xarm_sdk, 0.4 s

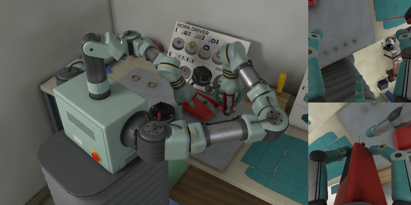R 464 -189 1051, 0 0 -100, 79 61 0, 41, tips 0 -27 145, 25 15 145, -25 14 145. L 403 -86 988, 20 -43 -88, 37 -80 47, 142, tips 0 82 147, 71 -41 147, -71 -41 147. Base. Camera -456 -784 1986, 51 57 -64, 71 -70 -5
right.set_servo_cartesian([464.5, -189.5, 1051.1, 179.8, 0.1, 127.6])
right.set_gripper_position(248)
right.move_thumb(0.0, -27.5, 144.6)
right.move_index(25.5, 14.8, 145.0)
right.move_middle(-25.5, 14.4, 145.0)
left.set_servo_cartesian([402.6, -85.6, 988.0, 151.8, -0.1, 24.8])
left.set_gripper_position(850)
left.move_thumb(0.0, 81.7, 146.7)
left.move_index(71.1, -41.0, 146.5)
left.move_middle(-71.1, -41.0, 146.5)
base.move(0.0, 0.0, 0.0)

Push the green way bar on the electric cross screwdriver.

right.set_servo_cartesian([464.6, -189.6, 1052.0, 179.8, 0.1, 127.5])
right.set_gripper_position(160)
right.move_thumb(0.0, -8.4, 136.5)
right.move_index(-13.6, -0.2, 121.0)
right.move_middle(13.5, 0.3, 121.0)
left.set_servo_cartesian([399.8, -82.1, 987.8, 151.9, 0.0, 24.8])
left.move_thumb(0.0, 82.0, 146.6)
